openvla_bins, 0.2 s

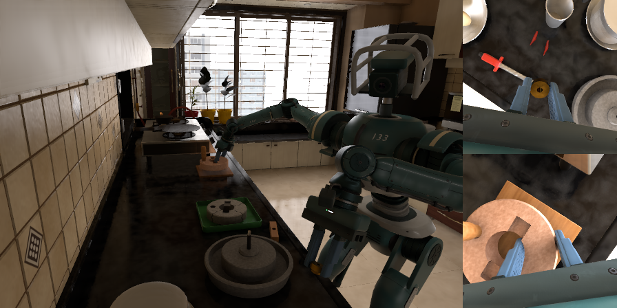R -64 26 1665, -33 81 48, 54 -26 80, 47. L 165 212 589, -32 95 4, -61 -23 76, 27. Base. Camera 552, 1 -96 -28

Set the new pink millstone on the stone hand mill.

133 115 93 127 125 129 87 128 128 128 128 128 128 0 128 128 128
